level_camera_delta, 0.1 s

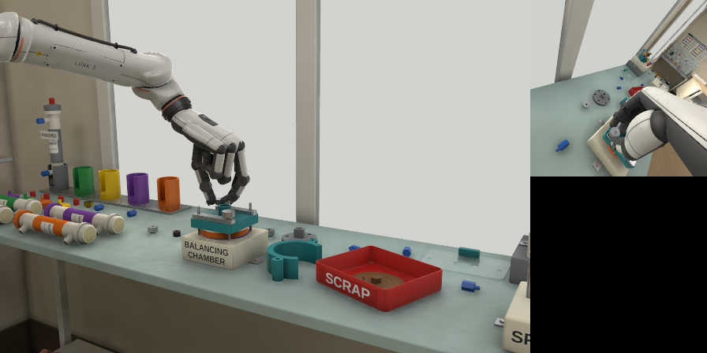R -99 259 1118, 0 100 1, 97 0 -25, 12, tips 16 48 176, 35 83 178, 8 81 177, -14 61 80, -31 59 72. Camera 375, 0 19 98, 100 1 0

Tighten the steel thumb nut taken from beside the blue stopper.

R501500502499532501488t515532488i496484494m500489495r500500500l501500500
